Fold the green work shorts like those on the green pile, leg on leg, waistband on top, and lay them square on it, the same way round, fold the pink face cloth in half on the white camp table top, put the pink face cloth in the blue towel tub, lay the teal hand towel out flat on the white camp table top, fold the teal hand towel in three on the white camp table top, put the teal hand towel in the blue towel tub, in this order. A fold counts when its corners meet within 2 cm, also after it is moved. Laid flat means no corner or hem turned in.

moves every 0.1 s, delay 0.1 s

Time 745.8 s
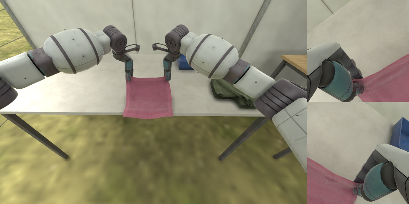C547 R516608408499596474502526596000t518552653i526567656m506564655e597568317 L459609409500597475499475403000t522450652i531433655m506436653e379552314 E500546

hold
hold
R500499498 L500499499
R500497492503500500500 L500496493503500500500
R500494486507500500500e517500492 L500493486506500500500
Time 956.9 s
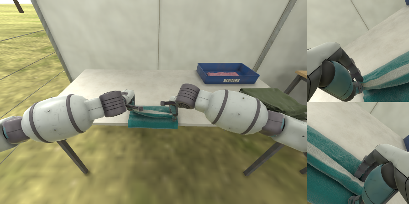C540 R525629379500600500501500600046t521525653i530592654m506591654e625578294 L465615382500595531499531405000t522448652i529429654m506433653e359575290 E500539

R496499506500493500500
R496499506500493500500
R496499505500493501500
R496499504500493501500e501494501
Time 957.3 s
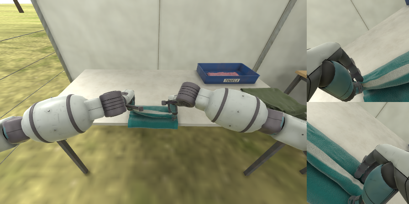C540 R523628382501600500491500600046t521525653i530592654m506591654e625578294 L465615382500595531499531405000t522448652i529429654m506433653e359575290 E500539

R496499503500493500500
R495499502500493500500
R494501500499493500500 L500501500
R493500501500492500500
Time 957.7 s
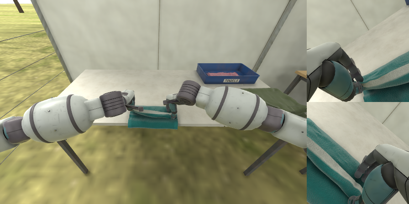C540 R521628383500600500481500598046t521525653i530592654m506591654e625576295 L465615382500595531499531405000t522448652i529429654m506433653e359575290 E500539

R493500501500492500500
R493500500500492501500
R493500500500493501500
R494501500500493500500
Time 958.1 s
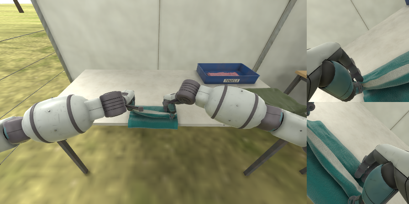C540 R518628383500600500468500595046t521525653i530592654m506591654e624576296 L465616382500595531499531405000t522448652i529429654m506433653e359575290 E500539

R495501500500493500500
R497501500500494500500
R499500499500496500500
hold
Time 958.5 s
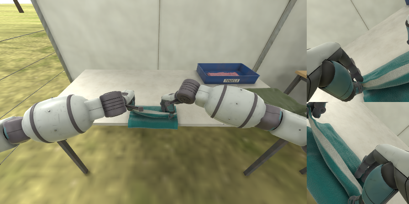C540 R516629383500600500460500592046t521525653i530592654m506591654e624575296 L465616382500595531499531405000t522448652i529429654m506433653e359575290 E500539

R500500498
R500501496
R500501495
R500500495
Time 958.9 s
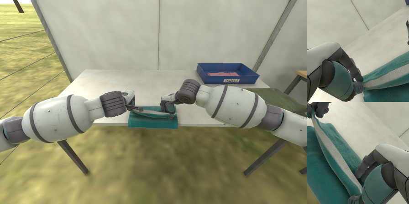C540 R516629382500600500459500591046t521525653i530592654m506591654e624576296 L465616382500595531499531405000t522448652i529429654m506433653e359575290 E500539

R501500494
R502501493
R502501493
R501500493
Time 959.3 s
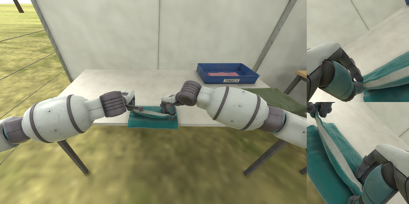C540 R516629380500600500459500591046t521525653i530592654m506591654e626576294 L465616382500595531499531405000t522448652i529429654m506433653e359575290 E500539

hold
hold
R500500500
hold
hold
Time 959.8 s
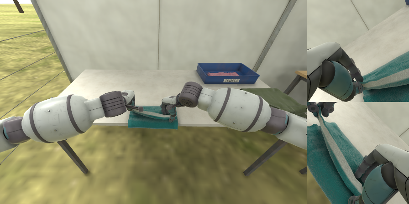C540 R517629378500600500459500591046t521525653i530592654m506591654e627576294 L465616382500595531499531405000t522448652i529429654m506433653e359575290 E500539

hold
R501500499500502500500e502497500
R503500498500504500500i500499500m500499500
R504499498500505500500
R504500497500505500500
R504500497500506500500
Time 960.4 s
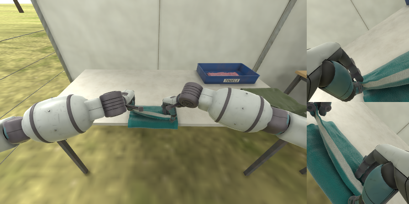C540 R518629377500600500463500593046t521525653i530591654m506591654e627575293 L465615382500595531499531405000t522448652i529429654m506433653e359575290 E500539

R505500497500507500500t500501500i500499500
R505500497500508500500t500502500m500499500
R505500496500508500500t500505500i500497500m500498500
R505500496500508500500t500499500i500501500m499500500
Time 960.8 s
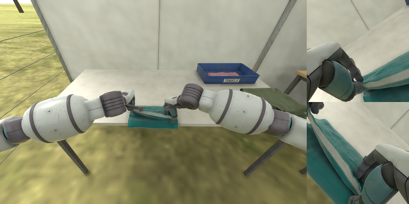C540 R520629376500600500473500596044t521525653i530590654m506590654e628576292 L465615382500595531499531405000t522448652i529429654m506433653e359575290 E500539

R505500496500508500500t500503500i500498500m500499500
R504500496500508500500t500499500i500501500
R504500497500507500500i500499500
R504500497500507500500
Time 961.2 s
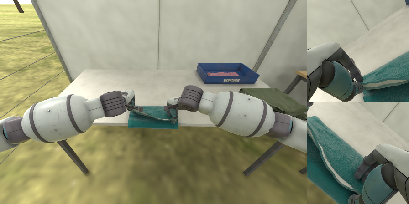C540 R522629374499600500485500599041t521528653i530589654m506589654e628578291 L465615382500595531499531405000t522448652i529429654m506433653e359575290 E500539

R504500497500507500500
R504500497500507499500e499499502
R503500498500506499500
R502500498500505500500t500502500i500499500m500499500
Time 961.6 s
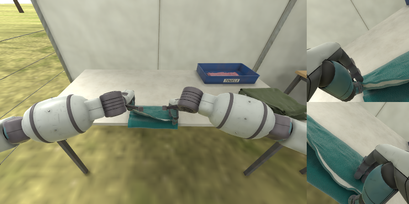C540 R524628373499600500495500600041t521527653i530589654m506589654e628578291 L465615382500595531499531405000t522448652i529429654m506433653e359575290 E500539

R501500498500504500500t500506500i500496500m500498500
Rt501509499i500495499m500497499
Ri500495499
R500500500t500503500m500497500
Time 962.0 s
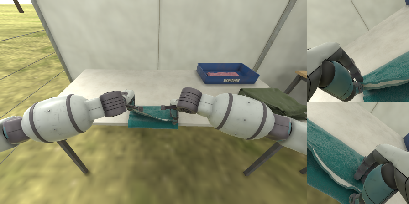C540 R524628372500600500501500600034t522532653i530585654m506587654e628579291 L465615382500595531499531405000t522448652i529429654m506433653e359575290 E500539

Rt500499500i500499500
Rt499495501i500503501m500501501
R500500500503501500500m500501500
R501501500506501500500t499499501i500501501m500499500
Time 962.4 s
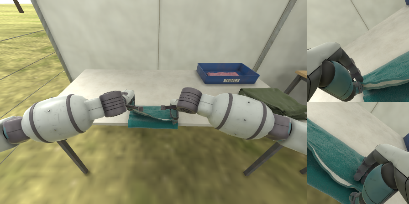C540 R524628372500600501501499600032t522533653i530584654m506585654e628578291 L465615382500595531499531405000t522448652i529429654m506433653e359575290 E500539

R501502500507500500500t500502500i500499500m500499500
R500502500507500500500t501508499i500495499m500497500
R500501499507500500500t500502500i500498500
R500501499507500499500t500501500i500499500m500499500
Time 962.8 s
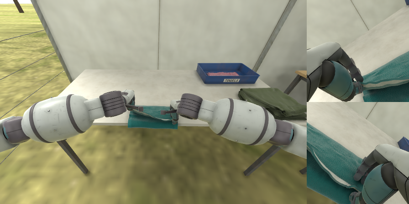C540 R524629373500599511501489599028t522535653i530583654m506584654e629580289 L465615382500595531499531405000t522448652i529429654m506433653e359575290 E500539

R500501500508500499500t500507498i500495499m500498499
R499501499508500500500t500501500i500498500m500498500
R500501499507500500500t500502501i500497501m500496501e503502495
R500501500507500500500i500498501m500497501
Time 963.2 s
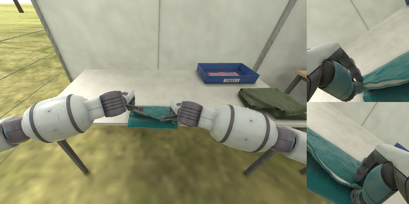C540 R524629373500598522501478598022t522539652i530580654m506582654e630583287 L465615382500595531499531405000t522448652i529429654m506433653e359575290 E500539

R500501500507500500500t500502500i500496500m500496500
R500502498506500500500t500505500i500494500m500494500
R500501499506500500500t500505500i500495500
R500501499506500500500i500495500m500495500
